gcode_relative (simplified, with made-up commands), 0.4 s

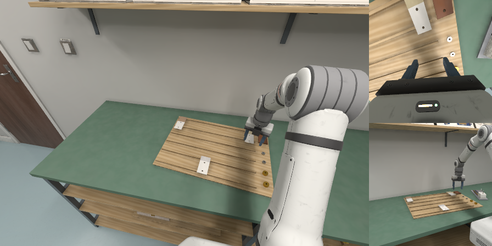R 614 -64 114, 5 -2 -100, -35 -94 0, 65. Base. Camera 7 167 698, 75 15 -65, 19 -98 0

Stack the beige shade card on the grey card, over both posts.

G91 G1 X37.2 Y104.4 Z-3.9 A-0.8 B-1.5 C3.8 S64.8
